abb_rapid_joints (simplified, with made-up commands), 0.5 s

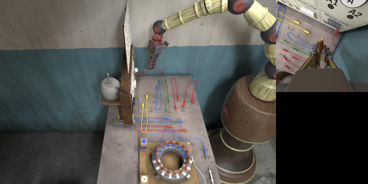R joints 21 28 20 74 11 50 -55, 715 -216 177, 18 9 -98, 46 -89 1, 9. Torso joints 231. Base. Camera 764 782 984, 3 -68 -73, -100 -1 -3
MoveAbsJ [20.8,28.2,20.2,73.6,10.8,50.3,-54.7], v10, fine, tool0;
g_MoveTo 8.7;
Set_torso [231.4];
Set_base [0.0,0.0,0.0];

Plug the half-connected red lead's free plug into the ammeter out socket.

MoveAbsJ [20.2,33.0,15.4,65.6,5.4,55.3,-26.0], v150, fine, tool0;
g_MoveTo 0.4;
Set_base [0.1,0.0,0.0];
